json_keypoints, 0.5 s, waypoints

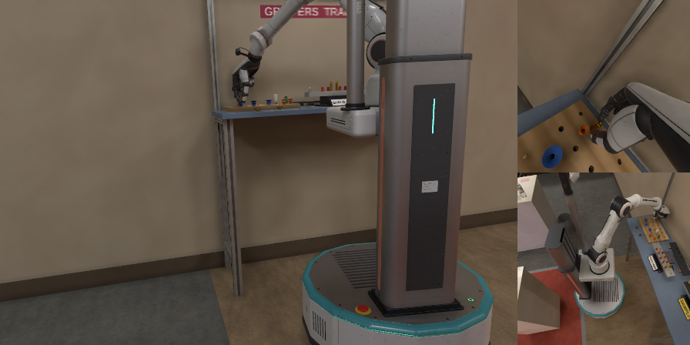R 630 476 905, 3 3 -100, 87 49 4, 8, tips 31 44 177, 30 88 178, 8 57 91, -14 53 83, -30 53 78. Base. Camera -1203 552 934, 97 -7 -21, -9 -100 -5
{"arm": {"points": [626.2, 472.2, 1024.6, 618.0, 468.8, 904.2, 642.1, 482.3, 905.3], "thumb": [30.6, 43.5, 177.0], "index": [29.9, 88.3, 177.8], "middle": [7.6, 56.7, 90.8], "ring": [-13.5, 53.4, 83.5], "little": [-30.0, 53.2, 77.8]}, "base": [0.0, 0.0, 0.000]}

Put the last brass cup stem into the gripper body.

{"arm": {"points": [626.0, 472.6, 1024.4, 621.3, 471.1, 904.1, 638.7, 480.9, 905.0], "thumb": [30.6, 54.5, 177.0], "index": [30.0, 74.1, 174.4], "middle": [7.6, 56.7, 90.7], "ring": [-14.4, 52.6, 84.3], "little": [-29.1, 52.8, 78.1]}}
